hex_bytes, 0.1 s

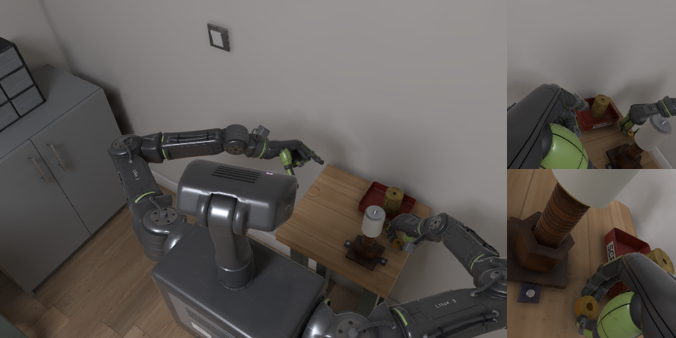R 362 1121 688, 0 100 1, -51 -1 86, 22, tips 15 28 124, 24 65 125, 6 66 125, -10 40 61, -21 39 56. L 94 884 777, 59 61 -53, -67 0 -74, 70, tips 15 12 123, 15 -102 125, 6 -44 74, -10 -40 66, -22 -39 60. Base. Camera 1146, -5 74 67, 100 7 0

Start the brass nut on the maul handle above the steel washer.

8018027B7800800800ED47FE8157FA8008008008008008008008008007FC8017EF800800800800800800433800800800800800800800800800800800800800800800800800800
